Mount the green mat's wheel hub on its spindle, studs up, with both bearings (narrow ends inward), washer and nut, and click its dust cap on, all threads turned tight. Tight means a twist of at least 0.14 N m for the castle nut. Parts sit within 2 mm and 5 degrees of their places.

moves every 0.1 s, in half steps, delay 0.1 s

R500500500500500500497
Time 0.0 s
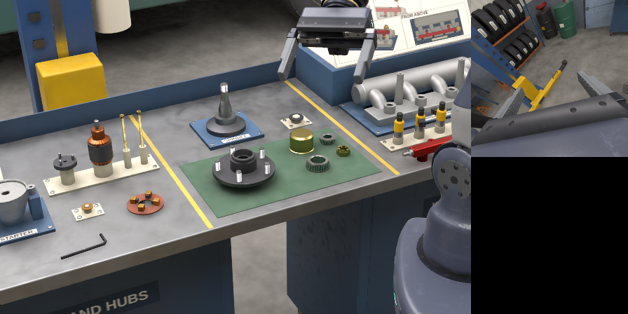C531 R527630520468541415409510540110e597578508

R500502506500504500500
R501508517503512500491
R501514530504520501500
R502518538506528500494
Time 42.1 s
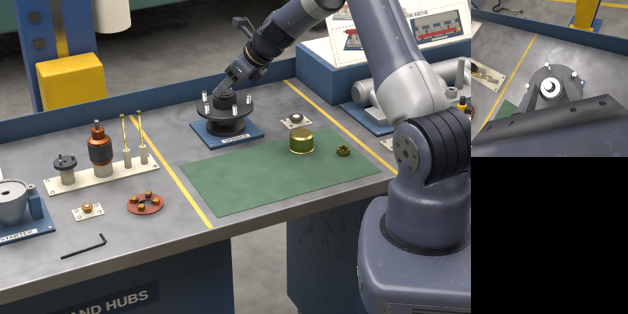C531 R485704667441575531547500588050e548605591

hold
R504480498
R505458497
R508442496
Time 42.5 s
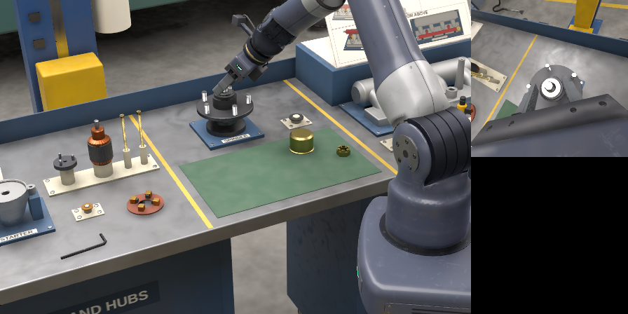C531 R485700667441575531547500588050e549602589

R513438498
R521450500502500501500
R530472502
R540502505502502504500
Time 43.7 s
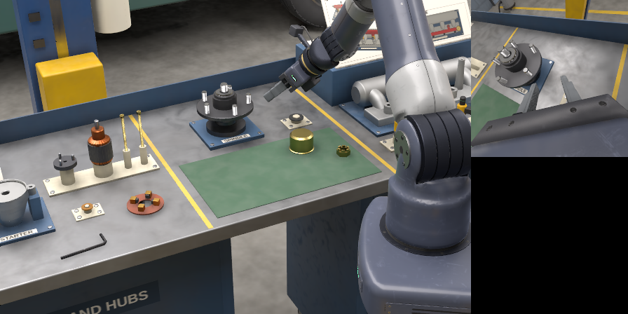C531 R520716673436567537550500586047e565607599

R551544511502502504500
R540532508502502501500
R527518505502502501500
R514508502
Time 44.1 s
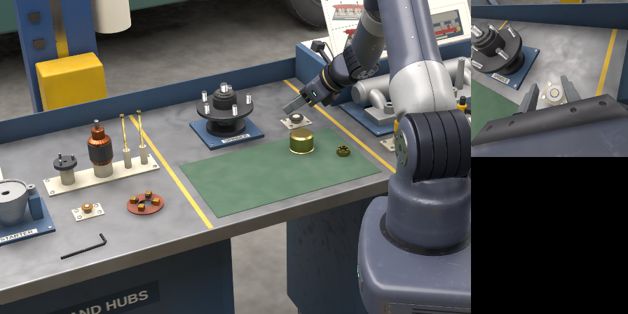C531 R527722675435565539551500586047e570613605

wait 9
R498498499
hold
hold
hold
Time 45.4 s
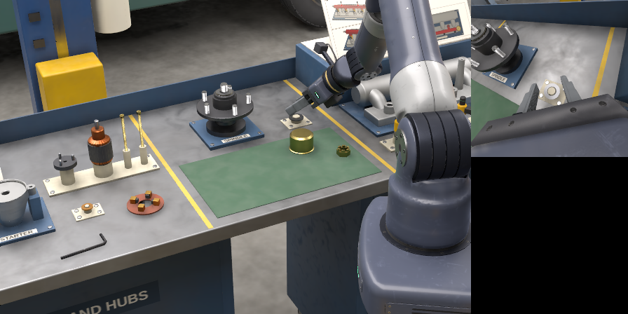C531 R527722675435565539551500586047e570613605

R498506496503500505500
R500514494507500511500
R501522496506500508500
R500524497
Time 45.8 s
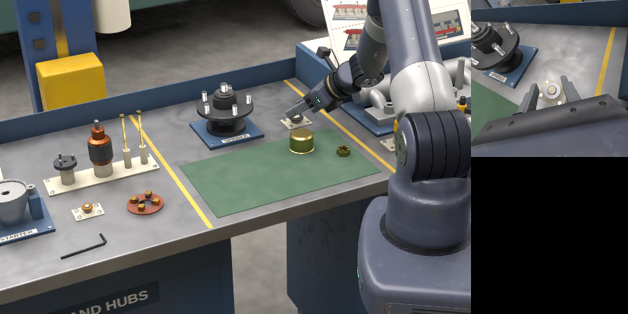C531 R527725675432561541551500586047e571616607

R500516497502500501500
hold
hold
R500498497500500500460
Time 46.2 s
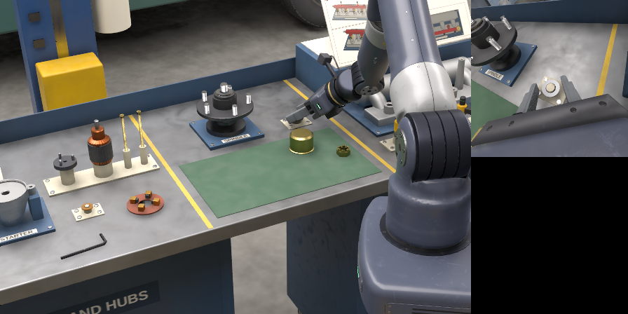C531 R527727675432560541551499586047e571618608

R498498499500500500460
R498500499500500500460
R501500498500500500464
R501500498
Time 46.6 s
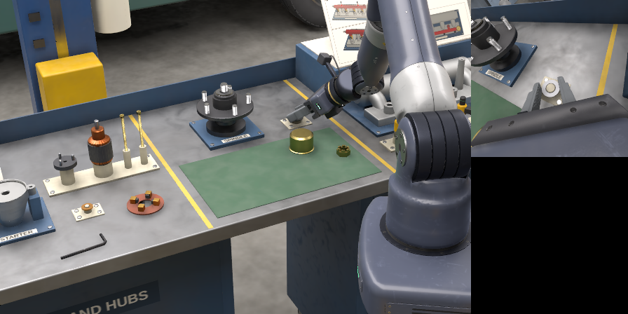C531 R527727675432560541551499586035e571617608

hold
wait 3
R498480499
R494458498
R484434494500498500500
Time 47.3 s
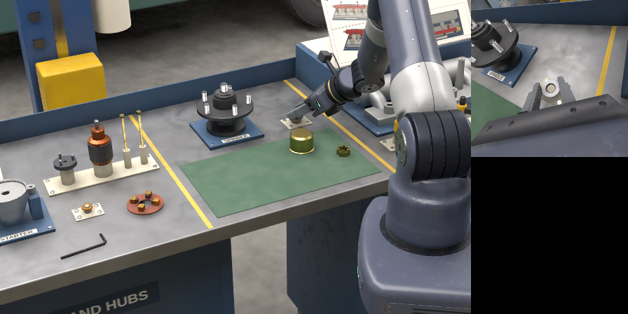C531 R527722675432560541552500586035e570614606

R471422491
R449422489500496500500
R434436486
R418446483500496500500
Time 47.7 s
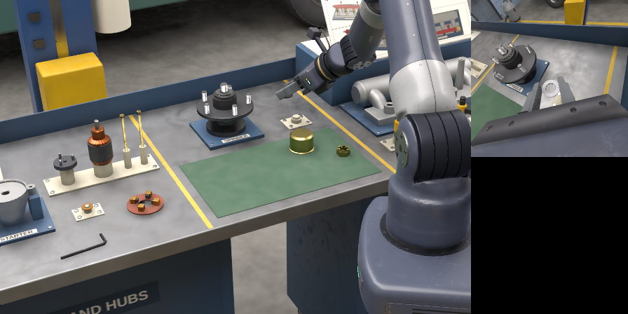C531 R517707673431560540550500587035e566605597

R412458481500496500500
R406462481502496501500
R410464482
R418472483499498502500
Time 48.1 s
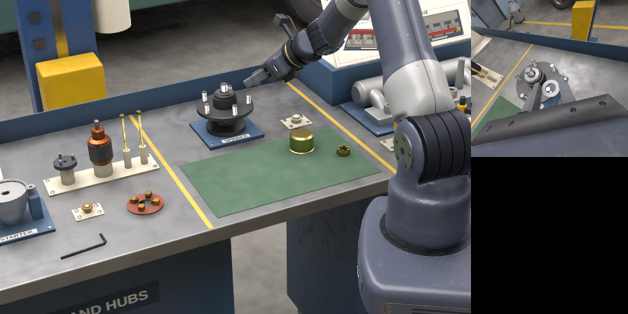C531 R497698669430560538547500588035e557601591

R432480484500496500500
R451492490
R467502493
R485504496
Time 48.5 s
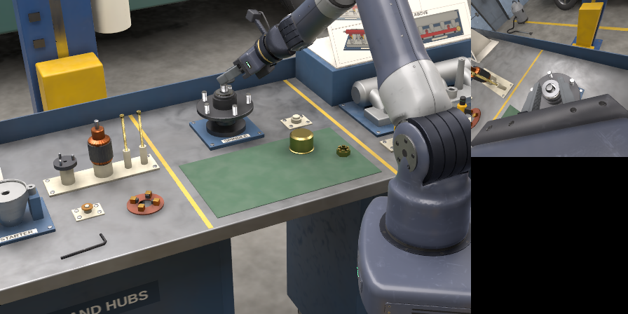C531 R484697667429560537546500589035e551602590

R497502497
hold
hold
hold
R501504498
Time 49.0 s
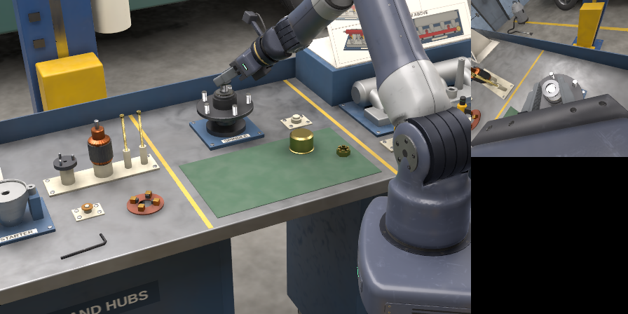C531 R484697667429560537546500589035e551602590

R501508498
R500510500
R500508500
R501508498
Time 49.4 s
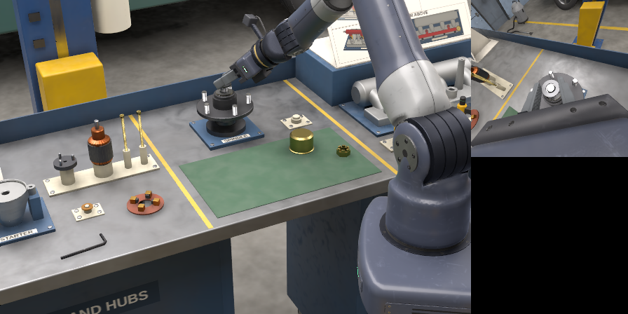C531 R484699667429560537546500589035e550603591

R500508497
R501508498
R501508498
R501508498
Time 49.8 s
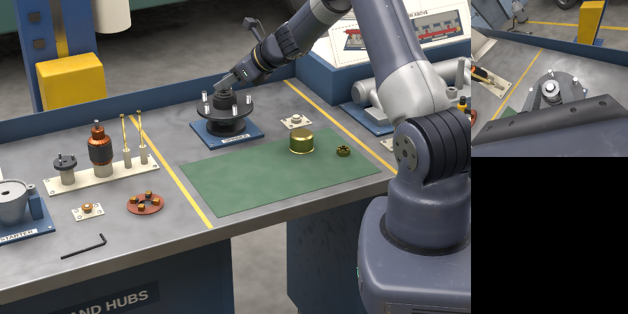C531 R484701667429560537546500589035e550604592

R501508498
R501506498
hold
hold
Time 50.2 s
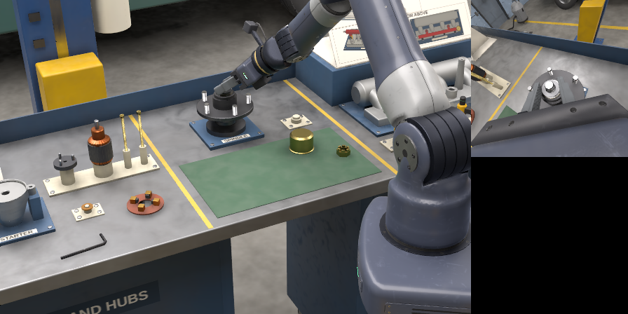C531 R484703667429560537546500589035e550605592

R498500499500500500510
R498500499500500500509
hold
R501500498
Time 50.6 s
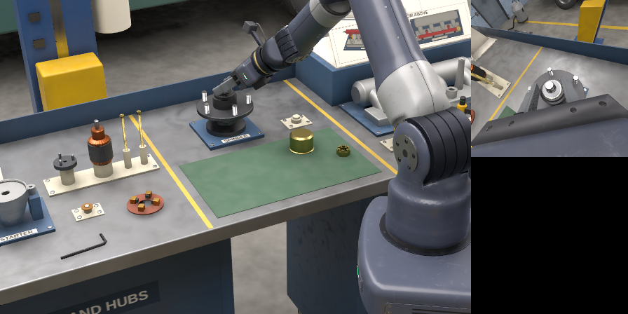C531 R484703667429560537546500589044e550605592

hold
hold
R505478497
R511462493498500499500
R522464490498498496500
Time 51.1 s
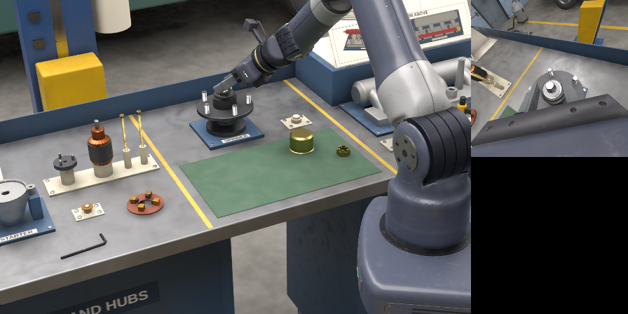C531 R486698666429561536546500589044e551603590

R531478485496496492500
R549498476492494485500
R563518469490492478500
R575530464488492474500
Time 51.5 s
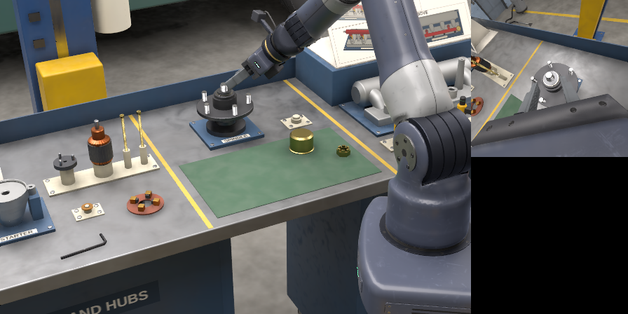C531 R497699660436571529541500591044e556598587

R584536459486490470500
R586536460487488468500
R587536459489490467497
R589536457489490467500
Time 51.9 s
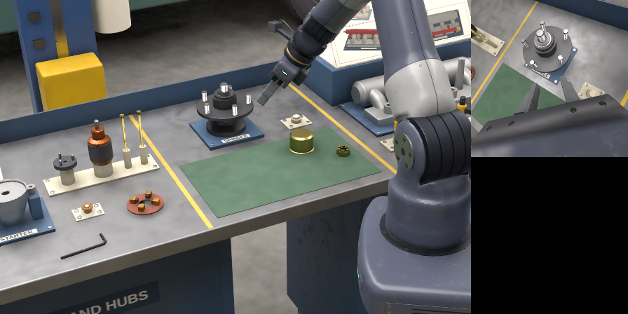C531 R514706653451585518535500594042e561596585

R589536457487488466500
R587538459487488466500
R587536459490490465500
R589536457491490467500
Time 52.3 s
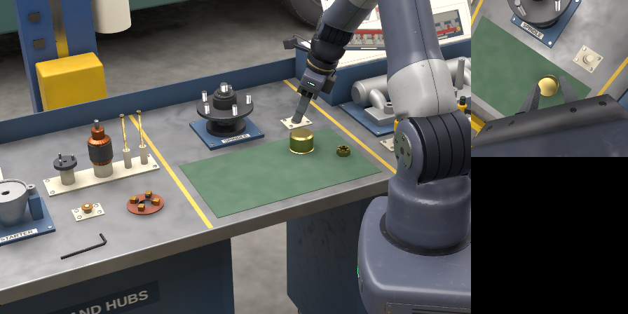C531 R535715642475597506526500597041e563595584

R584534459491488467500
R575532464495490469500
R561528471495492475500
R545522478496494481500
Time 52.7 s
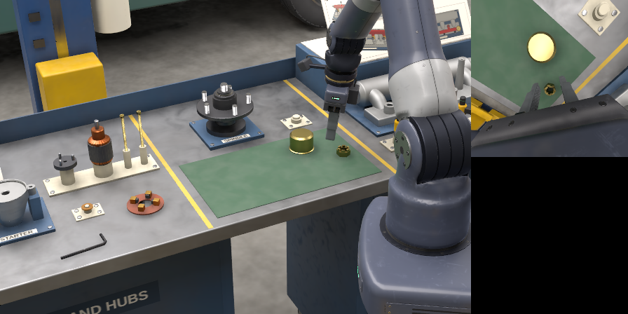C531 R549721635493600501520500598041e565595585

R527514486497496485500
R512506495
hold
hold
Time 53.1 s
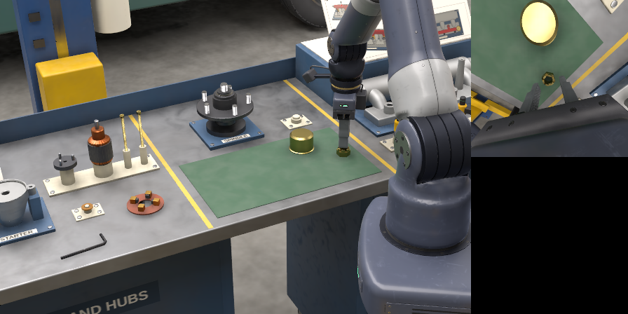C531 R553723634500600500518500598041e564595586

hold
hold
R500500497
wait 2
R500498500
hold
R500502500500498500500
R500516497
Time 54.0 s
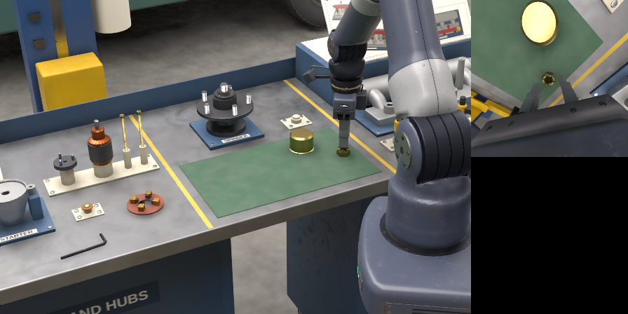C531 R553723634500600500518500598041e564596586

R498528496500496500500
R498530496
R500526497
R500514500
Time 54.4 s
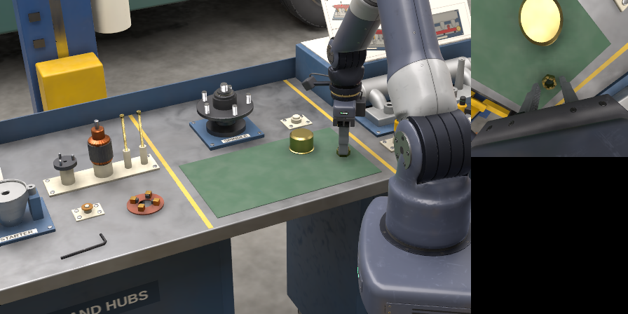C531 R553730633500600500516500599041e563599590

R500504500
hold
R501500498500500500460
hold
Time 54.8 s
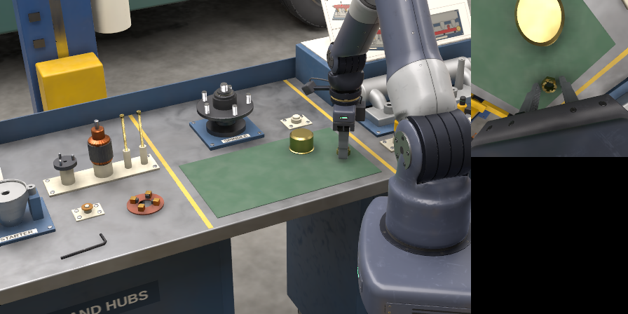C531 R553730633500600500516500599040e563599590

hold
hold
R498498499
hold
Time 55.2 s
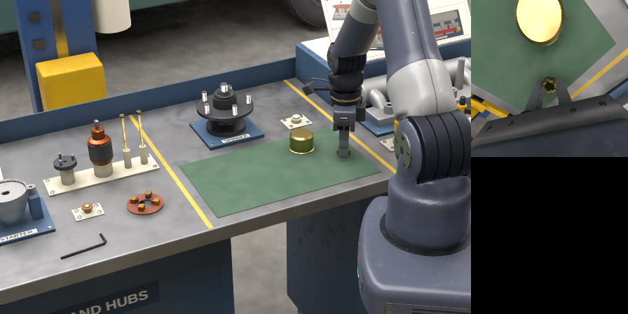C531 R553730633500600499516501599026e563599590

hold
hold
R497486500500480500500
R495468503500454500500
R490452505500428500500
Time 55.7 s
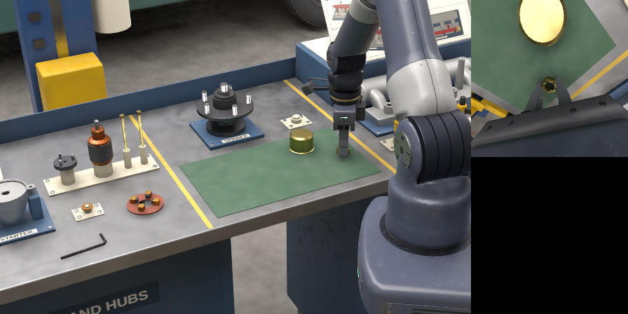C531 R552728633500600500505500600026e563597588

R485440506500408500500
R475436511500400500500
R465436517500400500500
R452446523500400500500
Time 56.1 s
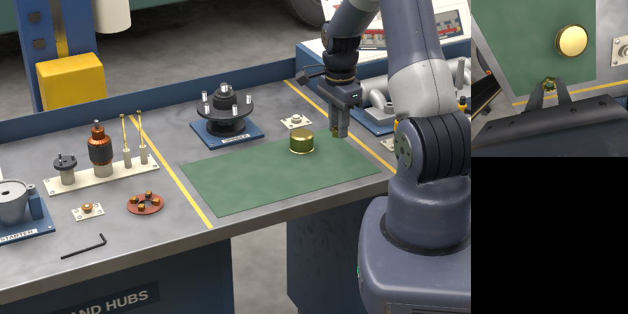C531 R548715636500600500440500580026e563592581

R440454528500396500500
R435468531498398499500
R430476533500396500500
R428482533500398500500
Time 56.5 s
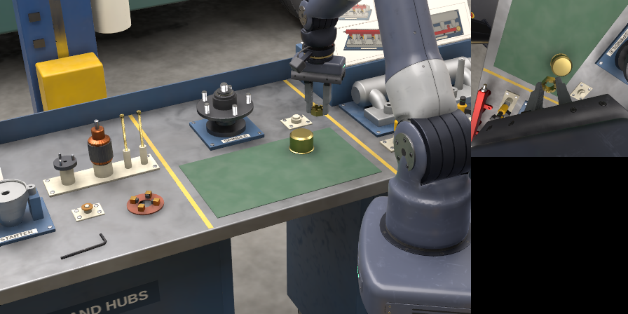C531 R535706642500600500401500515026e557594581

R426480535500398500500
R426480535500396500500
R429480534500398500500
R429480534500396500500
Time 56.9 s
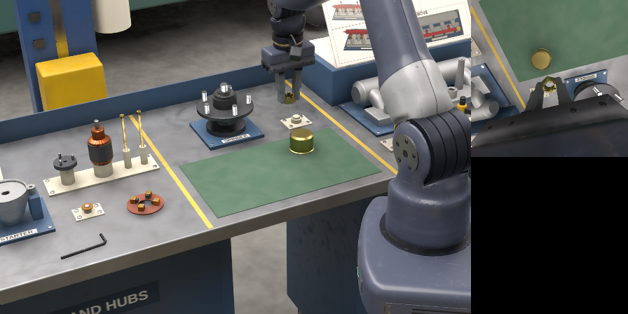C531 R519702650500600500419500441026e550600586

R429480534500398500500
R429482532499400502500
R430482533499398502500
R432482531502398501500
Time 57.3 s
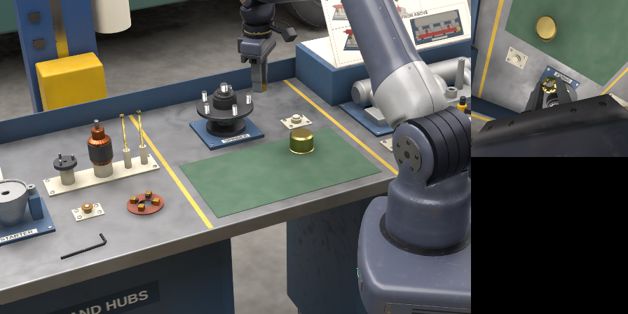C531 R501698659500600499494499400026e542608591

R436484530502398501500
R445490525502398501500
R456496521500400500500
R470500514500418500500
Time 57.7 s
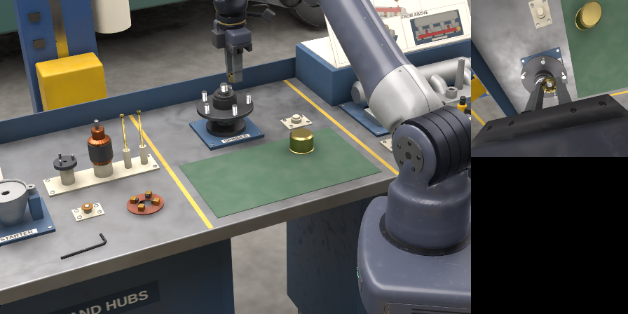C531 R489696665500600500565499424026e535618596

R479504509500442500500
R490504505502468501500
hold
hold
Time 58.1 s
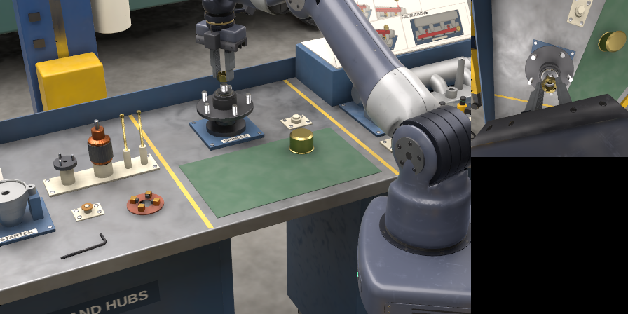C531 R486697666500600500583500445026e533622597

hold
hold
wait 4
R503496497
hold
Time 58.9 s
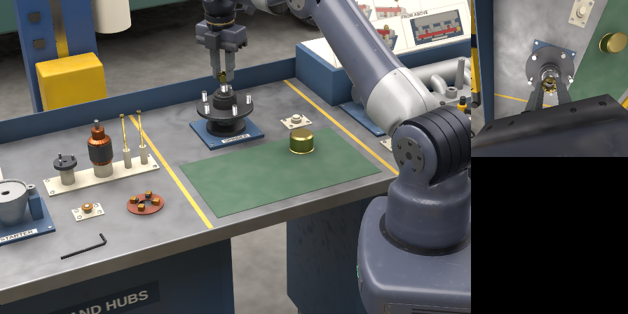C531 R486697666500600500583500444026e533621597

hold
hold
R501502498
R501506496
R502508494
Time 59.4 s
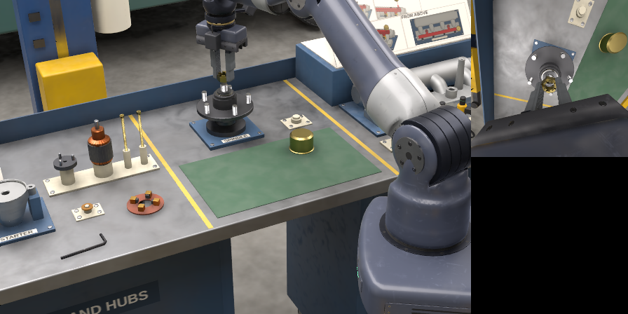C531 R486698666500600500583500444026e533621597

R501508496
R500508497
R501508498
R501508498
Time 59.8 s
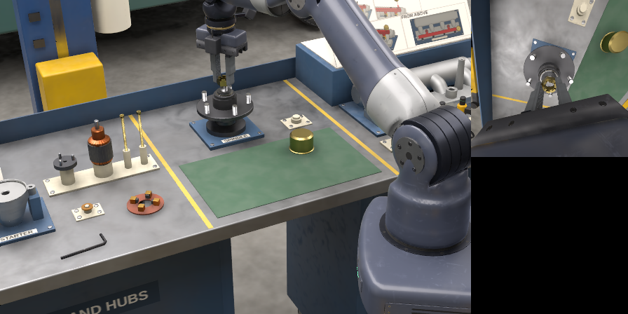C531 R486700666500600500583500444026e533621597

R501508498
R501508498
R501506498
hold
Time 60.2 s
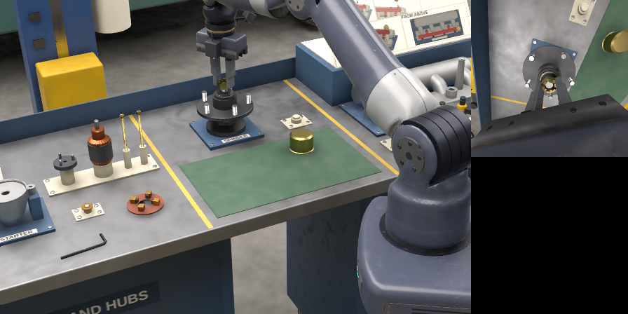C531 R486702666500600500583500444026e532622597

hold
R503500497500508500500
R503500497500542500500
R503500497500578500500
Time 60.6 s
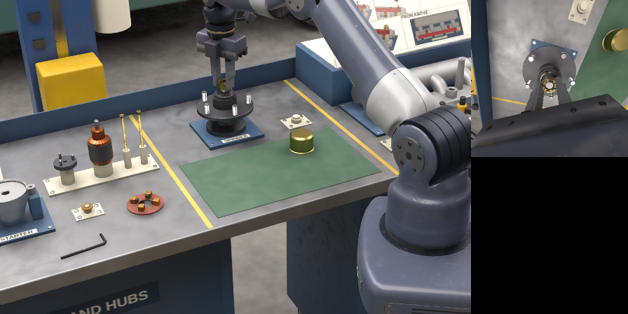C531 R486702666500600500575500434026e532622597

R503498497500592500500
R503500497500594500500
R503500497500592500500
R503498497500594500500
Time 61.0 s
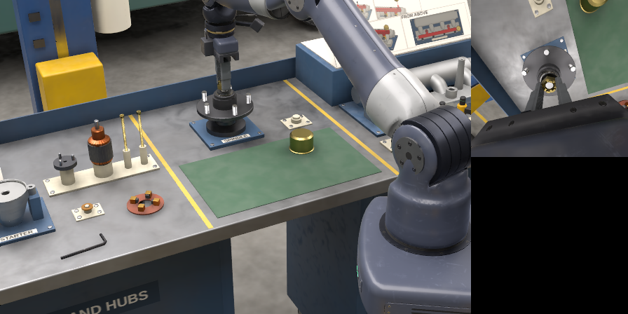C531 R486702666500600500515500401026e532622597

R503500497500594500500
R503500497500594500500
R503500497500594500500
R503500497502596501500
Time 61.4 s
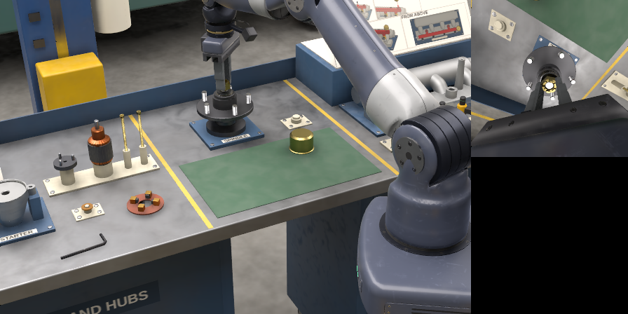C531 R486702666500600500439500421026e532623598

R503498497502594501500
R503500497500592500500
R503500497500594500500
R503500497500594500500
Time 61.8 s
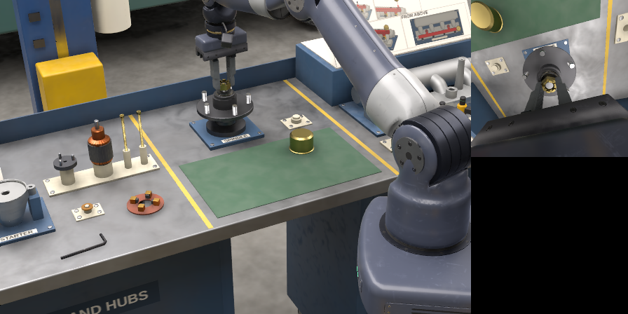C531 R486702666500600500404500470026e532622598

R503500497500594500500
R503500497502594501500
R503500497502592501500
R503502497500594500500
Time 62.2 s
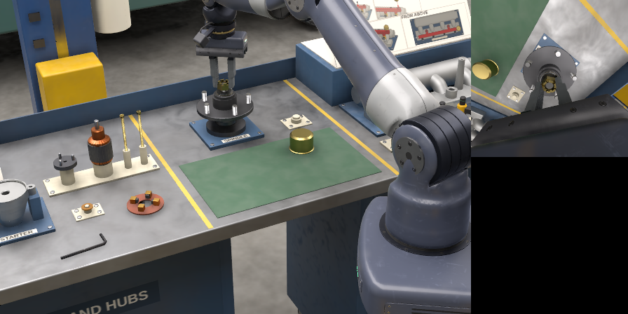C531 R486702666500600500408500540026e532622598

R501502496500592500500
R501502496500592500500
R501502496502592501500
R503500497502592501500
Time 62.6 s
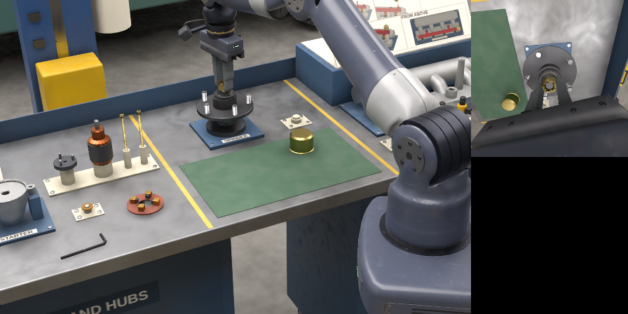C531 R486702666500600500455500590026e532622598

R503500497500594500500
R503502497500594500500
R503502497502592501500
R501500496502594501500
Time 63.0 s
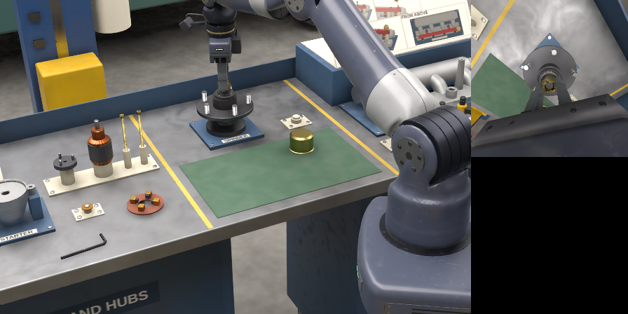C531 R486702666500600500524500597026e532622598

R503500497500594500500
R503500497500574500500
R503500497500534500500
hold
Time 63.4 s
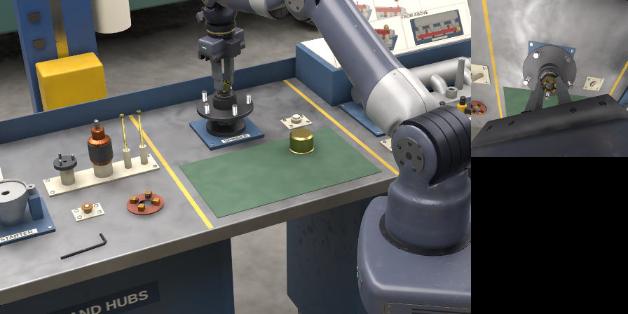C531 R486702666500600500569500573026e532622598

hold
R503500497500498500510
R503500497500488500500
R501500498500452500500
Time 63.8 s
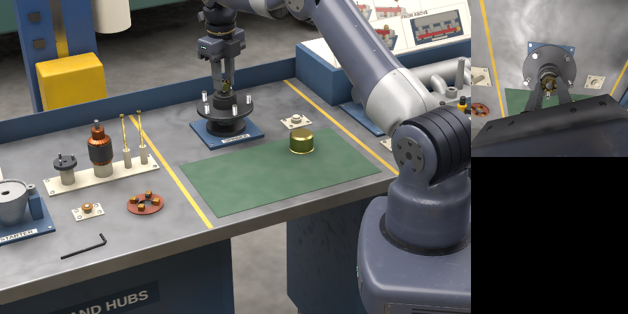C531 R486702665500600500563500578036e532622597

R500498500500414500500
R501498498500396500500
R501498498500394500500
R501498498500396500500
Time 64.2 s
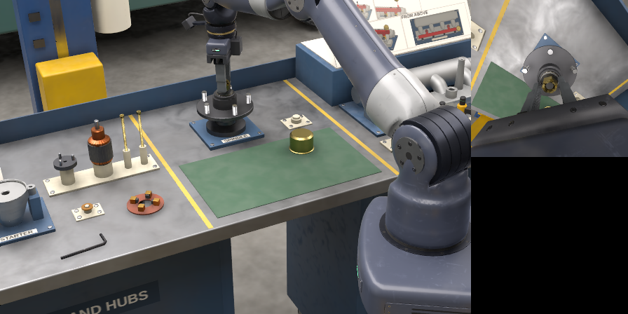C531 R486702666500600500491500600036e532622598

R501498498500394500500
R501498498500392500500
R501498498500396500500
R501498498500394500500
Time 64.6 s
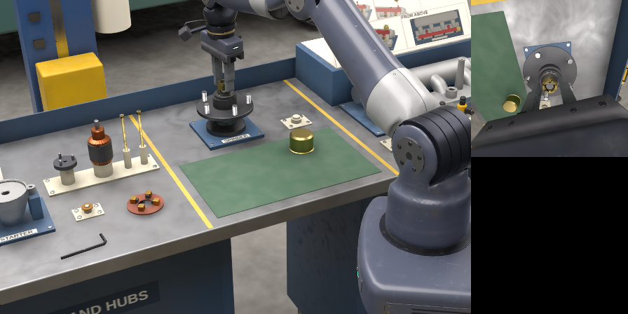C531 R486702666500600500429500570036e532622597

R501498498500394500500
R501498498500394500500
R501498498498394499500
R503498497498396499500
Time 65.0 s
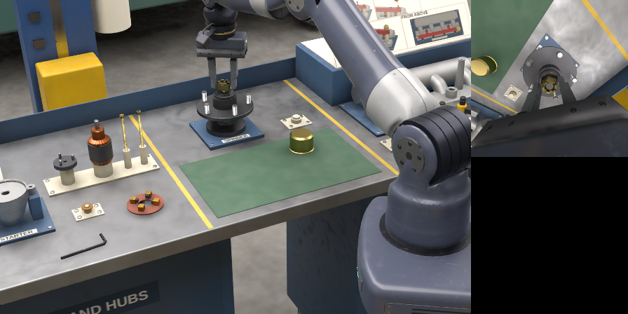C531 R486702666500600500400500497036e532623598

R501500498500396500500
R501498498502392501500
R501498498500392500500
R501498498500394500500
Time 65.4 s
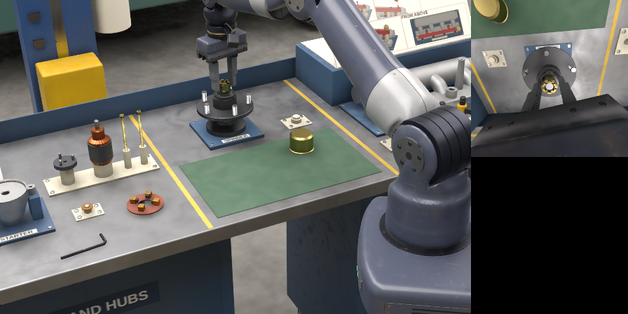C531 R486702666500600500433500426036e532622598

R501498498500396500500
R503498497501394498500
R501498498501394498500
R501498498500394500500
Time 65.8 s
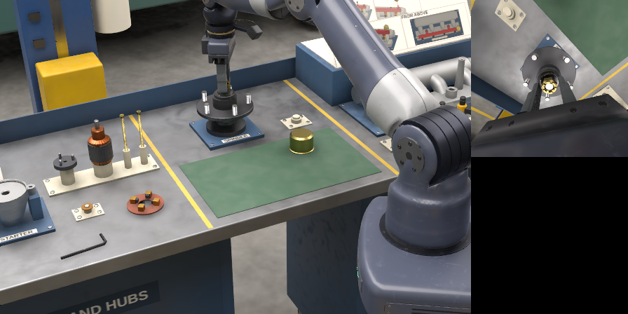C531 R486702666500600500506500400036e532622597

R501498498500394500500
R501498498500392500500
R501498498500392500500
R501498498500394500500
